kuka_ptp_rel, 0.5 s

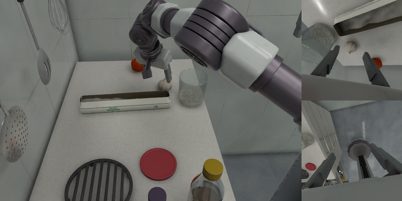R joints 151 -15 -146 72 -21 75 -164, 511 54 276, 0 0 -100, 0 -100 0, 104. L joints -50 134 19 63 -35 49 85, 609 497 86, 29 -24 -93, 58 81 -3, 68. Torso joints 562. Camera -95 617 594, 75 -10 -65, -13 -99 0

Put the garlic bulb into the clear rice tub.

R: PTP_REL {A1 0.09, A2 -0.01, A3 0.07, A4 0.08, A5 -0.03, A6 -0.02, A7 0.05}
L: PTP_REL {A1 -6.04, A2 1.76, A3 3.13, A4 -5.51, A5 5.23, A6 2.55, A7 -1.17}
